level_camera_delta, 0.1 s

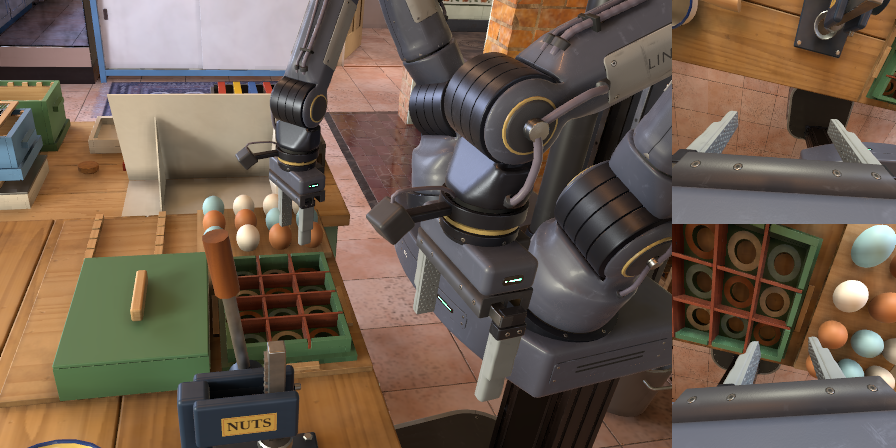R -39 525 889, 0 100 0, -53 0 85, 58. L 132 362 425, 0 100 0, -33 0 94, 110. Base. Camera 631, 3 50 87, 100 -6 0

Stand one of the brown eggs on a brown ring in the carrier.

R511500530500481500500 L500500500500500500500 B500500500
